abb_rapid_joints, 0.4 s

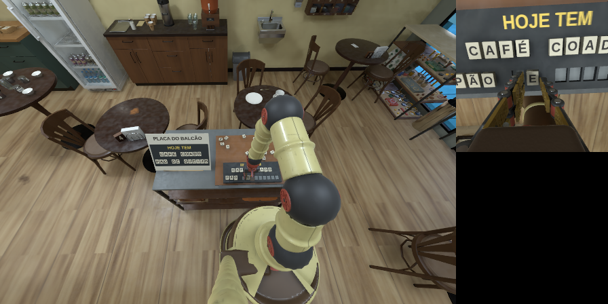R joints -5 23 50 100 -1 6 6, 435 35 68, 0 0 -100, -1 -100 0, 30. Torso joints 455. Base. Head -2 59. Camera 47 190 1070, 51 -1 -86, -3 -100 0
MoveAbsJ [-4.9,23.5,50.2,100.3,-0.9,5.5,6.3], vmax, fine, tool0;
g_MoveTo 29.9;
Set_torso [454.7];
Set_base [0.0,0.0,0.0];
Set_head [-1.5,59.2];

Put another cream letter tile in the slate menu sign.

MoveAbsJ [-8.8,26.8,45.5,93.8,-0.8,13.6,8.7], vmax, fine, tool0;
g_MoveTo 38.9;
Set_base [0.0,-0.3,0.0];
Set_head [-1.6,59.2];
